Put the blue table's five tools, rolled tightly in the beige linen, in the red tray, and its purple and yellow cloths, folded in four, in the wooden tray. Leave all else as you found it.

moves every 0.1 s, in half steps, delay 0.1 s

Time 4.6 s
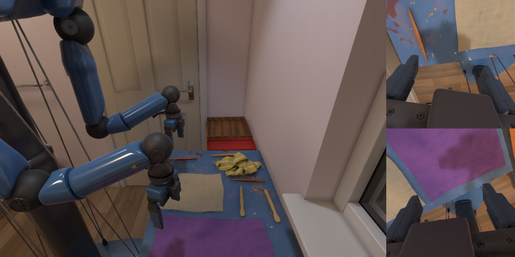C530 R475630347500600500463500407094e399589332 L473630443500600500463500407094e399596424

hold
E490497
E465490
E432481
E406474
E395471
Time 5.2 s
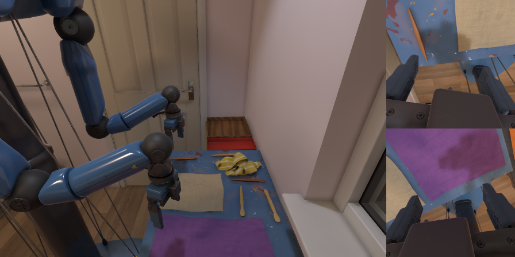C530 R475630347500600500463500407094e399589332 L473630443500600500463500407094e399596424

E404473
E432481
hold
hold
hold
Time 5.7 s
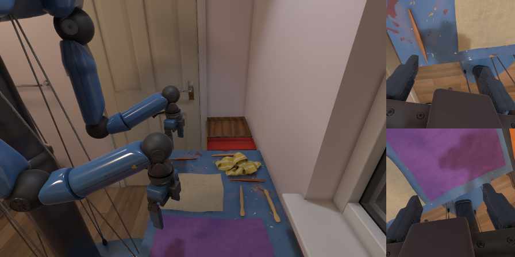C530 R475630347500600500463500407094e399589332 L473630443500600500463500407094e399596424

hold
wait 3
E500509
E500530
E500550
E500555
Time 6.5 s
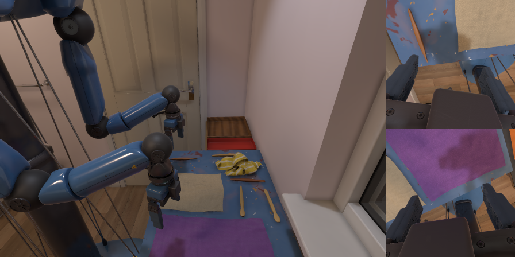C530 R475630347500600500463500407094e399589332 L473630443500600500463500407094e399596424

E500539
hold
hold
hold
hold
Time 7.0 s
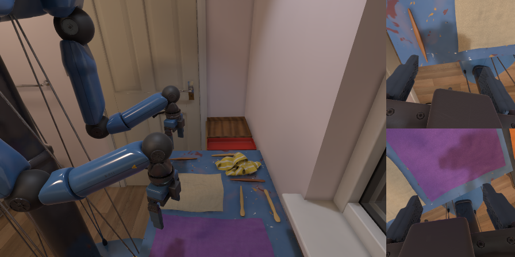C530 R475630347500600500463500407094e399589332 L473630443500600500463500407094e399596424

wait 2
B500501501
B503505510
B507513525
B512522542
B516530554
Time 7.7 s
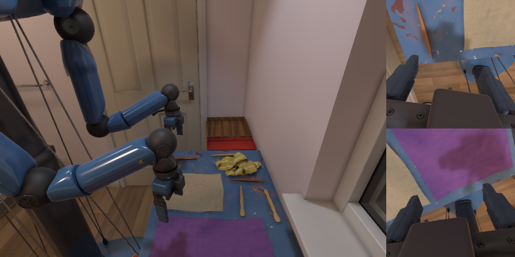C530 R481630358500600501470501405094e407589338 L472629453501600501470501405094e400596430

B518534562
B517535563
B516532559
B513526550
B509518537
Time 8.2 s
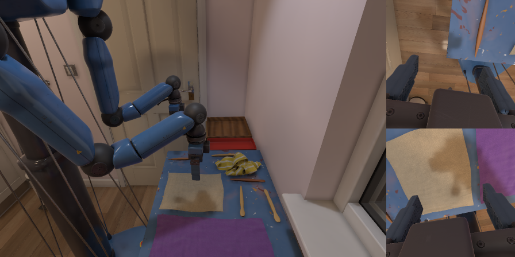C530 R499631401500600499492499400094e430589363 L469631492500600499492499400094e403596451

B505509520
hold
hold
hold
hold
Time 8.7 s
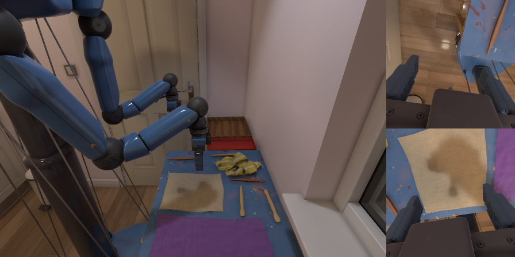C530 R500630405500600500496500400094e433589367 L466630495500600500496500400094e403596454

hold
hold
B500500500 E494492
E477469
E457442
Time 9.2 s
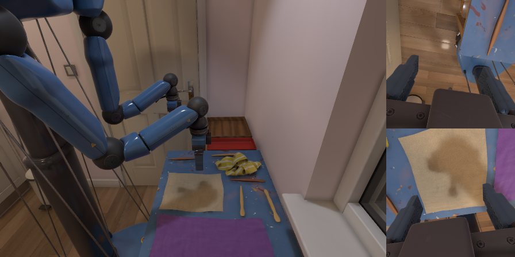C530 R500630406500600500496500400094e433589367 L467630496500600500496500400094e403596454

E445425
E449430
E467454
R500500502
hold
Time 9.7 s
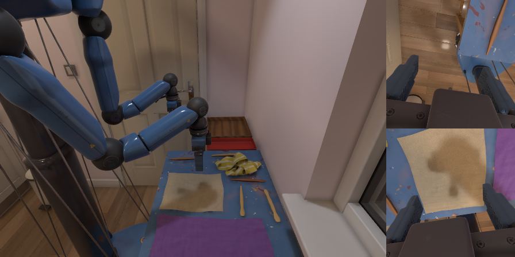C530 R500630406500600500496500400094e433589366 L467630496500600500496500400094e403596454

hold
hold
hold
hold
R514498497500486500496 L503498486500500500494
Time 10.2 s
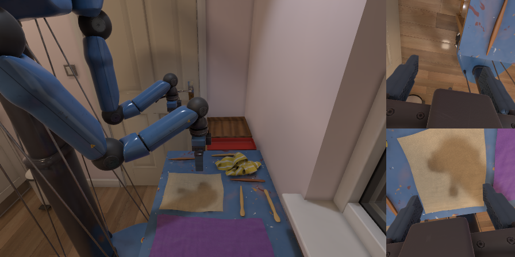C530 R500630406500600500496500400094e433589366 L467630495500600500496500400094e403596454

R530496493500470500491 L509498472500500500488
R534496491500466500500 L511500468
R534498491500466500488 L511500468500500500482
R534498491500466500500 L511498466
R532498493500466500495 L511498468500500500490
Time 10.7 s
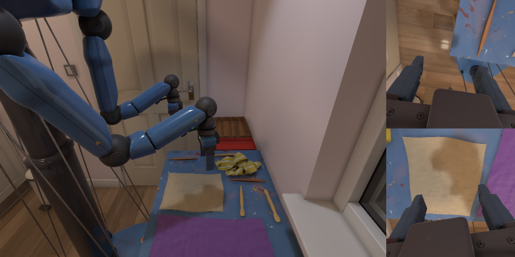C530 R509630403499600500527500404081e439586368 L469630487500600500496500400076e401596453

R534496493500466500500 L509498468
R534496491500466500496 L509500468498500500493
R534496493500466498500 L511500468
R534496493500466498495 L511498468500500500494
R532496491500466500500 L511498468
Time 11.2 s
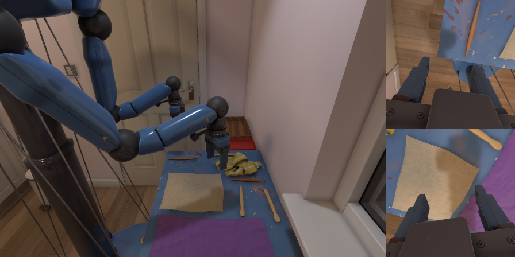C530 R518629401500600500557500418067e446582369 L472630478500600500496500400057e400596454

R532498491500466500496 L511500468500500500494
R532498491500466500500 L511500468
R534496491500466500495 L511498468498500498494
R534496493500466500500 L511498470
R534496493500466498496 L509498472
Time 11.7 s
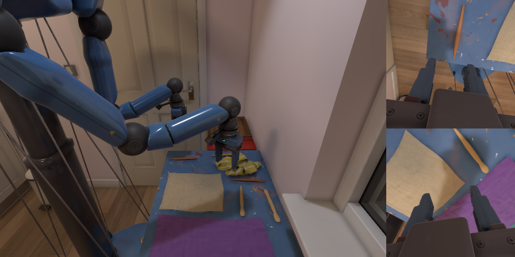C530 R529628399500600500583500444054e454577369 L475630468500600500496500400045e400596455

R532496491500468498500 L505500482
R532498491500468500495
R534496493500466500500
R532496493500466500496
R534496491500466500500
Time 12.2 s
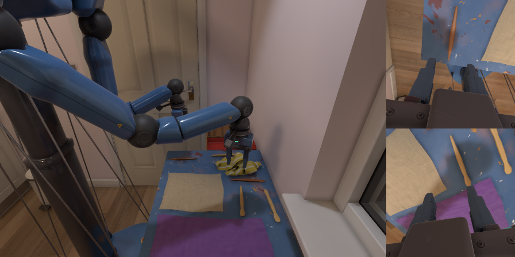C530 R537628396500600500596500471045e462571370 L476630466500600500496500400045e400596455

R532496491500468500500
R518498495500480498500
R504500500
hold
hold
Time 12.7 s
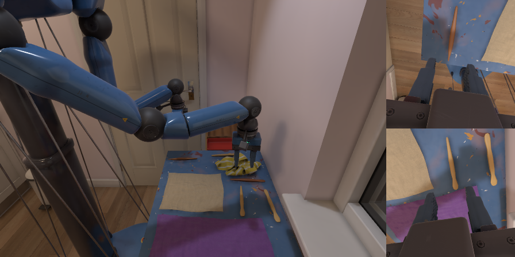C530 R541627395500600500599500486045e465567370 L476630466500600500496500400045e400596455

hold
hold
R500506500e500506500 L500506498e502508500
R500518500e502518500 L500518498e502520500
R500530500e500532500 L500530500e502532500
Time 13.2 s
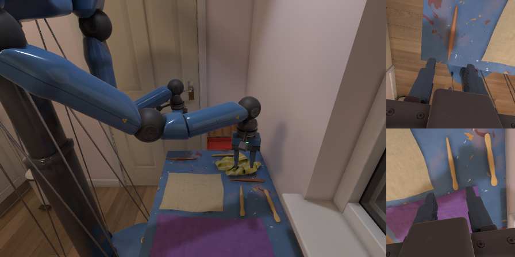C530 R541630395500600500599500486045e465569370 L476633466500600500496500400045e400598455

R500540500e500538500 L500542500e500538500
R500550500e500540500 L500550500e498540500
R500550500e502540500 L500550500e498540500
R500542500e500540500 L500542500e500540500
R500538500e500540500 L498538500e502540500
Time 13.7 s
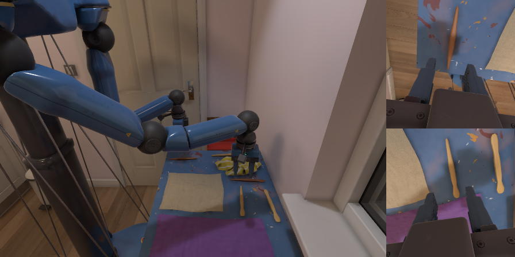C530 R541642395500600500599500486045e466580370 L476645466500600500496500400045e400609455

R498538500e500540500 L498538500e502540500
R498538500e500540500 L498538500e502540500
R500538500e500540500 L500538500e502540500
R500538500e500540500 L500540500e502540500
R500538500e500540500 L500540500e502540500
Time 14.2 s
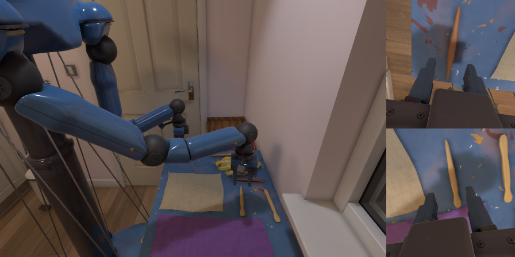C530 R541653395500600500599500486045e465592370 L476656466500600500496500400045e400620455

R500540498e500540500 L500538500e502540500
R500538498e500540500 L500536500e502540500
R498534500e500540500 L500534500e502540500
R498524500e500538500 L500524500e506538502
R500512500e500522500 L500512500e504522502
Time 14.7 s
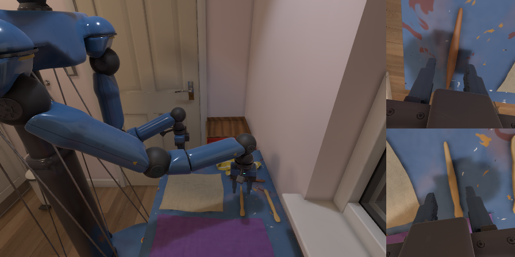C530 R541663395500600500599500486045e465603370 L476666466500600500496500400045e400631455

hold
hold
L498500500
hold
R500500500500500500497 L500500500500500502497
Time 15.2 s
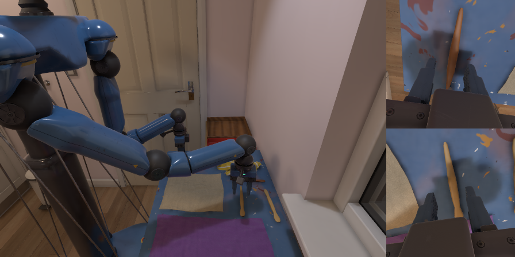C530 R541663395500600500599500486045e465603370 L476666466500600500496500400045e400632455

R500514498 L502510498500498502500
R502532496 L502524496500498500496
R504538494500500500497 L502528496500498500500
R504534494 L502526498500496500495
R502524496500500500497 L502518498500496500500
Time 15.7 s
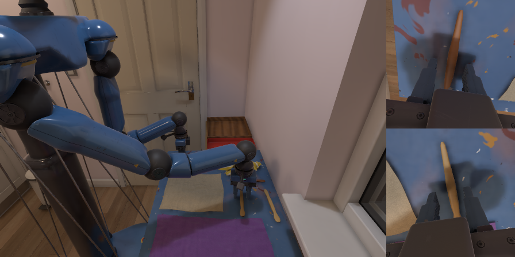C530 R542671394500600500599500486039e466602370 L477671466499600500498500400036e400632455

R502514498 L502512498502496500500
R502506500 L500506500
R500502500
hold
R498500500500500500496 L500500500500500500496
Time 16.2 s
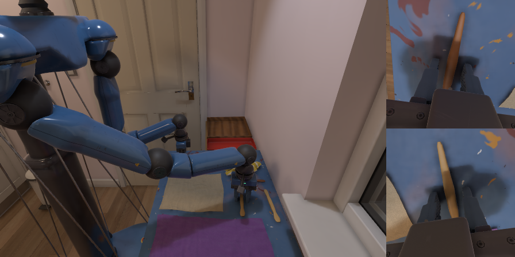C530 R542673394500600500599500486032e467602370 L477673466499600501500501400036e400632455

R500500500
R500500500500500500496 L500500500500500500496
hold
R500498500500500500496
L500498500500500500496
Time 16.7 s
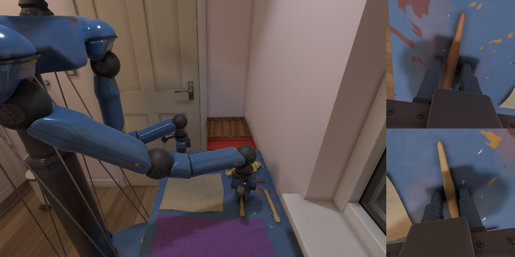C530 R542673394500600500599500486024e467602370 L477673466499600500500500400032e400632455

R500500500500500500496
L500500500500500500496
R500500500500500500496 L500500500500500500496
hold
R498498500500500500496 L500500500500500500496
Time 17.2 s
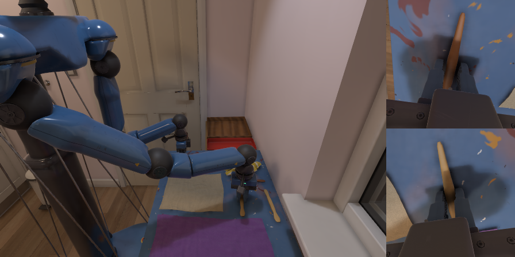C530 R542673394500600500599500486016e467602370 L477673466499600500500500400024e400632455

hold
R500500500500500500496 L498500500500500500496
hold
R500500500500500500496 L500500500500500500496
hold
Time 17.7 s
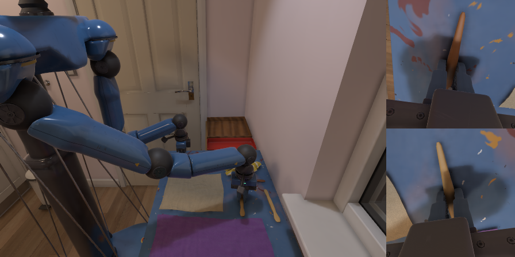C530 R542673394500600500599500486013e467602370 L477673466499600500500500400013e400632455

L500500500500500500496
hold
L500500500500500500496
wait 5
R496482500
R490464502
R484466507
R478478509
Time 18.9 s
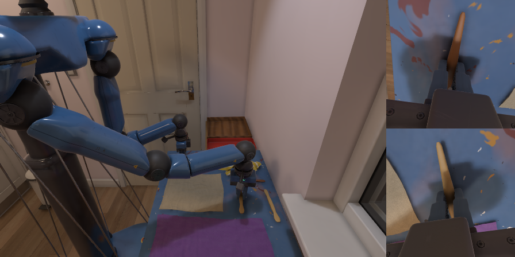C530 R540668395500600500599500486013e464605369 L477673466499600500500500400013e400632455

R468488511500498498500
R453496516500496496500
R435500521500496496500
R419500524500496496500
R409500526500496494500
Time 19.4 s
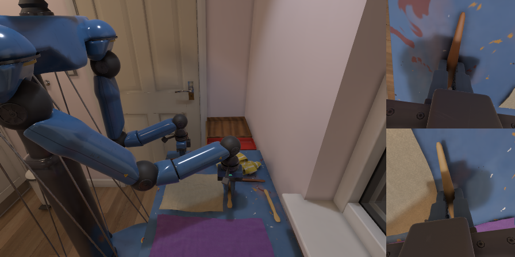C530 R522666400504600500599496489013e450616369 L477673466499600500500500400013e400632455

R405500526500496494500
R407500526500496496500
R413500524500494496500
R431500519500494496500
R447502514
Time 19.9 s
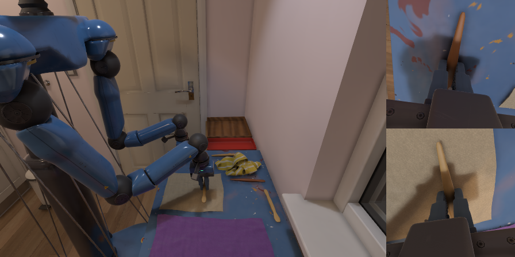C530 R499666406510600500599490493013e429626365 L477673466499600500500500400013e400632455

R462506510500498502500
R472512505500500506500
R478520505500500510500
R482524503500500510500
R486520503500500508500
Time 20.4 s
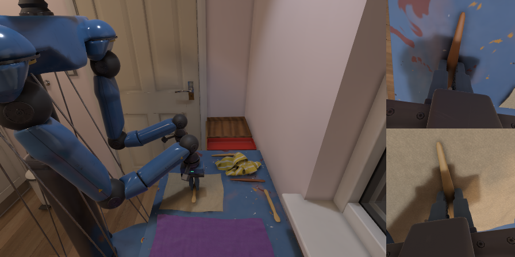C530 R493670408504600500600496494013e426628364 L477673466499600500500500400013e400632455

R488516503500500508500
R494510500500500506500
R500504500500500502511
hold
R500500500
